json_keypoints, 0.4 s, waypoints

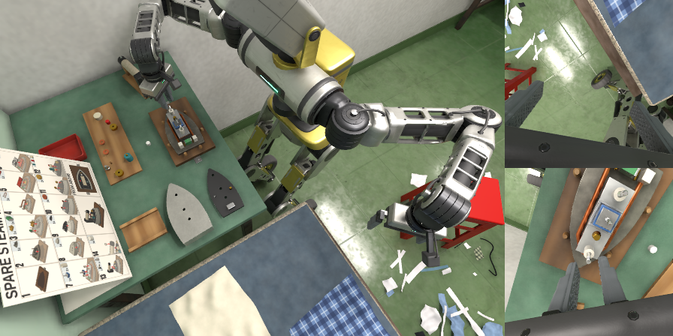R 328 -261 114, 0 0 -100, 86 52 0, 25. L 90 479 147, 0 0 -100, 57 -82 0, 110. Base. Camera 463 395 863, -25 -35 -90, -79 61 -1
{"right": {"points": [328.4, -260.8, 233.5, 309.0, -272.4, 113.6, 347.5, -249.2, 113.5]}, "left": {"points": [89.8, 479.2, 266.7, 126.8, 425.7, 146.7, 52.3, 532.3, 146.6]}, "base": [0.0, 0.0, 0.000]}

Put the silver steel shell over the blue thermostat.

{"right": {"points": [346.0, -222.9, 246.1, 304.3, -243.8, 126.1, 387.5, -201.8, 126.1]}}
